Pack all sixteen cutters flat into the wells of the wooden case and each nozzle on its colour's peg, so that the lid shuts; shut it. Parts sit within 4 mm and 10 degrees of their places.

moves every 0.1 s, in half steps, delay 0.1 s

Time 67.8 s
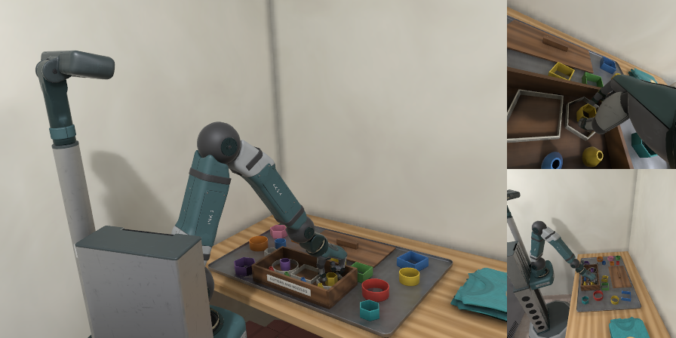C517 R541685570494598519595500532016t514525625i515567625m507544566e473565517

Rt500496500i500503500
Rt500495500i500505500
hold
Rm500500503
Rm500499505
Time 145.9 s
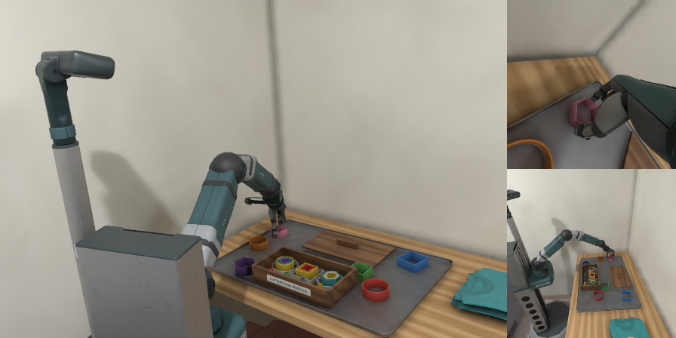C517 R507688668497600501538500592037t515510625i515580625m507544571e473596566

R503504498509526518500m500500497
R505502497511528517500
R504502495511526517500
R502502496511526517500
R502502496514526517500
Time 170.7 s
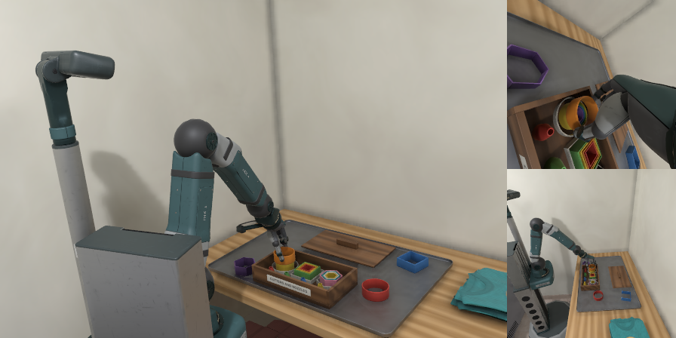C517 R508677598524597494523500597043t515507624i515586625m507543566e460563519

R501530502
R500528500
R500520500
R499514498
R500508500
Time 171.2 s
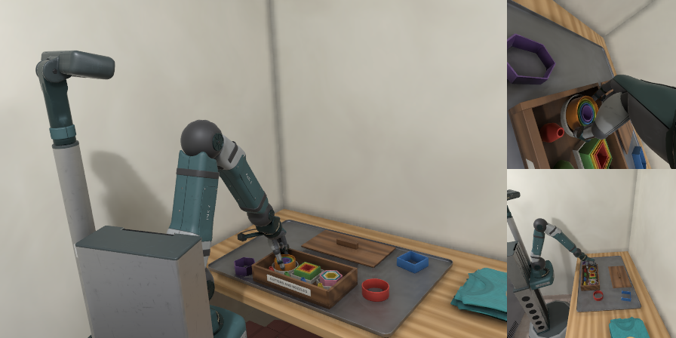C517 R508684598524597494523500597043t515507624i515586625m507543566e463564524

R500504500
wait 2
Rt500503500i501497500
Rt501500500i501500500
R501500497t500498500i500502500
Rt500497500i499503500
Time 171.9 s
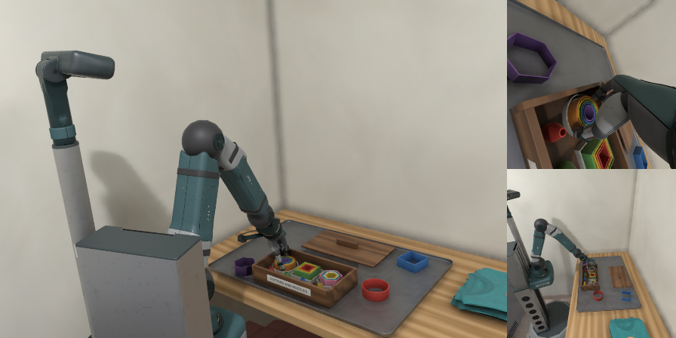C517 R508685598524597494523500597043t515507624i515586625m507543566e463565525

R500500500t500497500
Rt500498500i500502500
Rm500500504
Rm500500506
Rm500500506
Rm500500504
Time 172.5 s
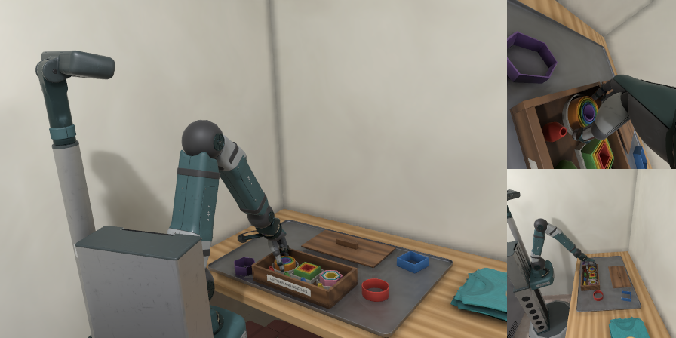C517 R508685598524597494523500597048t515504624i515590625m507543569e463565524

R500488500
R496466500501502502500
R477454505503504508500m500500501
R447454510504508517500
R423468516505510523500
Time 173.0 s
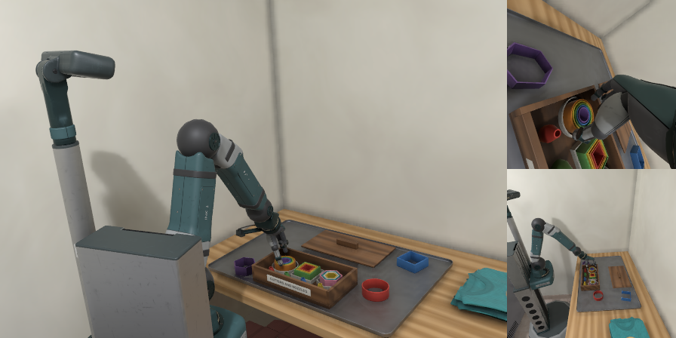C517 R506679599522597495524499597048t515504624i515590625m507543573e460563520

R406488520507512526500
R404510521507512526500
R410524522508512523500
R425530517507508519500
R450530511503504512500
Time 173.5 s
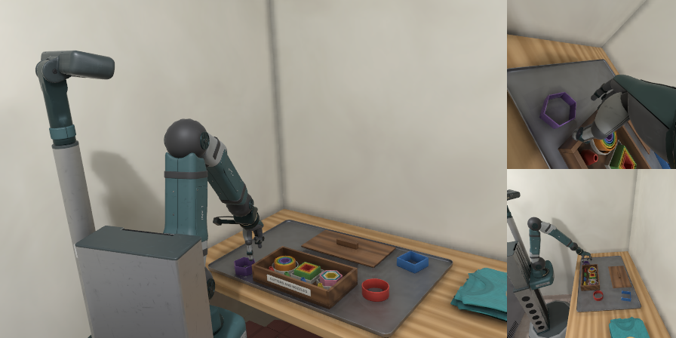C517 R483677604501600500535500594048t515504624i515590625m507543574e455562517

R473522506502502506500
R486514504502502503500
hold
R496502500
hold
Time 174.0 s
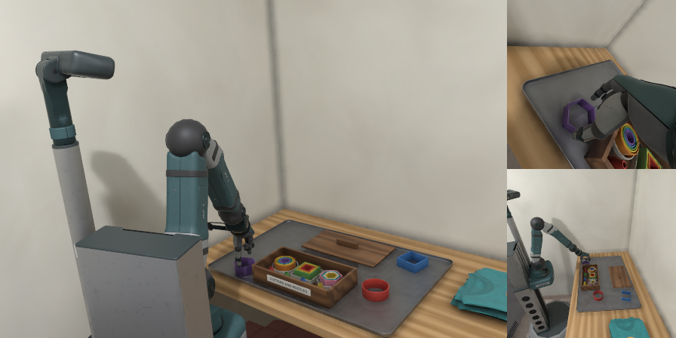C517 R476682605494600502537500593048t515504624i515590625m507543574e455563522

hold
hold
R500512500t500498500i500502500
R500522500
R500524500
R500520500500500500500
